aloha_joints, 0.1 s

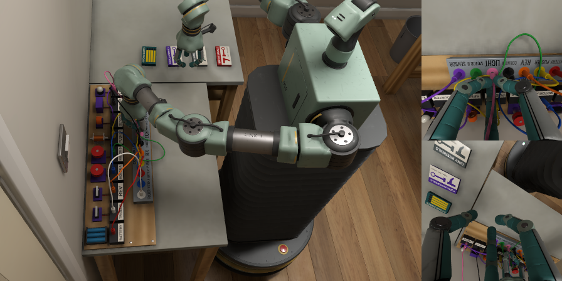R joints 90 60 -89 131 -126 111 125, 372 -267 181, 0 0 -100, 0 100 0, 30, tips 0 -37 147, 14 8 147, -14 8 147. L joints 79 -8 -91 50 -131 107 145, 547 -76 74, -7 5 -100, -50 86 8, 1, tips 0 12 147, 4 -4 145, -6 -5 145. Torso joints 388. Base. Camera 534 718 1297, -16 -51 -85, -99 10 12
[1.386, -0.143, -1.585, 0.876, -2.283, 1.870, 2.525, 0.00, 0.000, 0.012, 0.147, 0.004, -0.004, 0.145, -0.006, -0.005, 0.145, 1.574, 1.044, -1.548, 2.289, -2.191, 1.944, 2.182, 0.21, 0.000, -0.037, 0.147, 0.014, 0.008, 0.147, -0.014, 0.008, 0.147, 0.388, 0.000, 0.000, 0.000]

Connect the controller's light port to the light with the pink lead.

[1.375, -0.072, -1.596, 1.118, -2.386, 1.821, 2.732, 0.00, 0.000, -0.002, 0.140, -0.009, 0.005, 0.135, 0.008, 0.005, 0.136, 1.575, 1.045, -1.548, 2.288, -2.191, 1.944, 2.180, 0.21, 0.000, -0.037, 0.147, 0.014, 0.007, 0.146, -0.014, 0.008, 0.147, 0.388, 0.000, 0.000, 0.000]
